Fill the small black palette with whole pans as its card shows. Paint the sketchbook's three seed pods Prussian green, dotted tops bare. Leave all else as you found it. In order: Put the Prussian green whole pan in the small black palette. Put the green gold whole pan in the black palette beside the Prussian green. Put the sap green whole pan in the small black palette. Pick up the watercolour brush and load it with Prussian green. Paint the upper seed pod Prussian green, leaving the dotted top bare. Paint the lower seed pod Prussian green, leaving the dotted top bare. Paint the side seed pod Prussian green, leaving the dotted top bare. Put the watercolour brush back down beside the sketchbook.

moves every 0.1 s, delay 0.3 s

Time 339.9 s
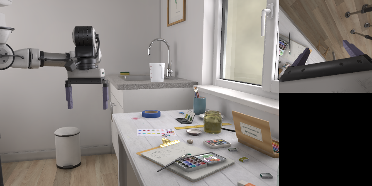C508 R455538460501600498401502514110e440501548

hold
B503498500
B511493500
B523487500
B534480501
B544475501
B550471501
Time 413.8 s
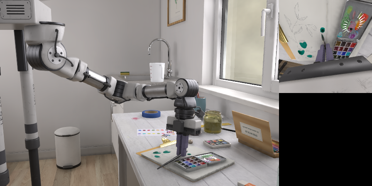C508 R534582463493599491576499435006e475534533

hold
R500500500500500500510
R500500500500500501506
hold
R500500500500500500500
R500498500
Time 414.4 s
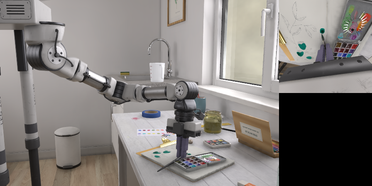C508 R534583463493599491576499435006e475535533

R500490500
R500481500
R500479500e506484505
R500482500e507479507
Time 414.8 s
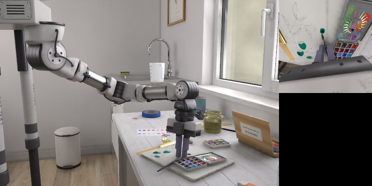C508 R534582463493599491576500435012e475535533

R500490500e505484505
hold
hold
hold
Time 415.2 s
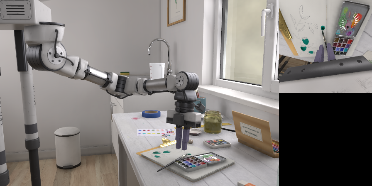C508 R534574463493599491576500435012e478529535

R500500500
R500499500500500500540
R500498500502502498540
R500495501504505495540
R500492501506508491540
R500490501508509488540
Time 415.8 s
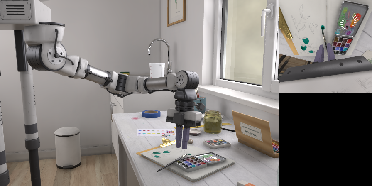C508 R534574463493599491576500435012e478527535

R500488501509510487540
R500488501509511488540
R500488501509511488533
R500487501509511488500
